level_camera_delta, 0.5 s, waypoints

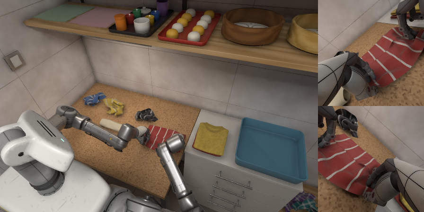R 47 990 660, 0 100 0, 20 0 98, 16, tips 16 34 134, 26 66 135, 7 66 135, -11 43 71. L -142 990 716, 0 100 -1, -50 -1 -87, 17, tips 16 -33 134, 25 -66 135, 7 -66 135, -11 -44 71. Base. Camera 1806, -4 69 72, 100 5 0

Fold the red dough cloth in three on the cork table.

R501503504499500500484t502508500i500491500m500491500r500500500 L501504503499500501483t501492500i500506500m500508500r500500500 B500500500
